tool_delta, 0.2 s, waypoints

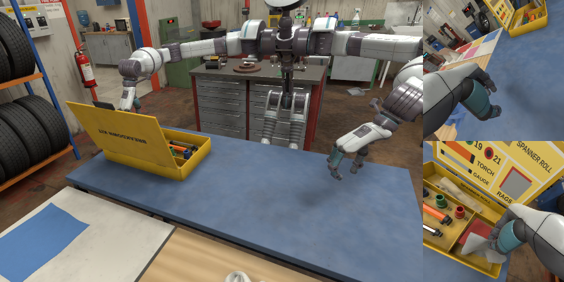R -413 522 1133, 13 96 23, -45 27 -85, 0, tips 21 44 154, 29 62 155, 6 63 154. L 392 514 634, 0 100 -1, 98 0 19, 40, tips 21 -28 153, 30 -88 155, 6 -88 155. Base. Camera 668, -4 51 86, 100 7 0

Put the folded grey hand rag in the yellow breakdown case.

R500503510500500500501t503521493i499486495m500495498 L500500500500500500499t500500500i500500500m500500500 B500500500
